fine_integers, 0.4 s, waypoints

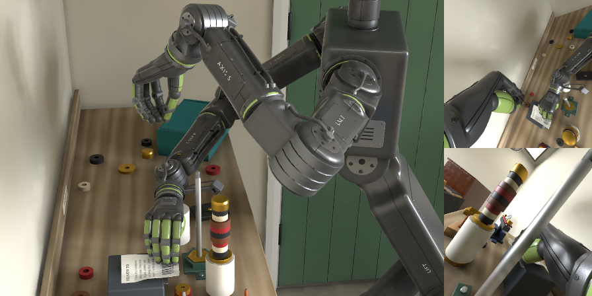R 366 335 90, -11 68 -73, -11 72 69, 0, tips 15 39 124, 20 52 125, 4 52 125, -13 49 122, -27 49 109. L 382 303 392, 0 0 -100, -91 42 0, 0, tips 15 -41 124, 21 -51 126, 4 -50 125, -13 -51 121, -27 -53 109. Base. Camera 76 1481 933, 15 -88 -45, -99 -16 0
36604,33509,8962,2203,-28549,-11367,0,1520,3884,12368,2044,5186,12522,403,5206,12474,-1282,4897,12182,-2739,4932,10925,38234,30276,39176,-16976,26405,-33,0,1466,-4111,12433,2132,-5112,12568,446,-4984,12504,-1267,-5082,12145,-2735,-5326,10923,0,0,0

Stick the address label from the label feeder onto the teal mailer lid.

36619,33574,9198,2180,-28549,-11313,0,1652,5357,11792,1969,4119,12053,430,4837,12287,-1180,4499,11983,-2731,4928,10925,38241,30260,39183,-16975,26410,-37,0,1522,-4550,12231,2065,-4770,12427,450,-4976,12505,-1267,-5075,12146,-2741,-5345,10923,3,-3,1
